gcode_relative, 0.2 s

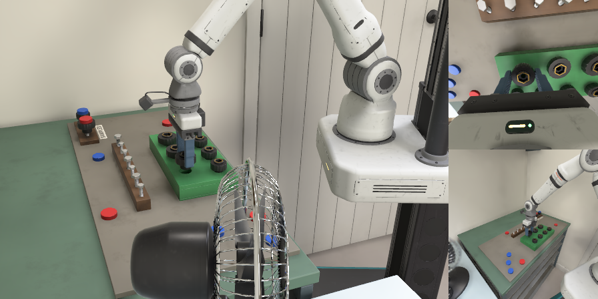R 524 190 90, 1 0 -100, 37 -93 0, 49. Camera 423 1285 658, 1 -89 -45, -100 -1 1

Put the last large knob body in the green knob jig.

G91 G1 X0.1 Y0.0 Z-4.8 A0.0 B0.0 C0.3 S37.3
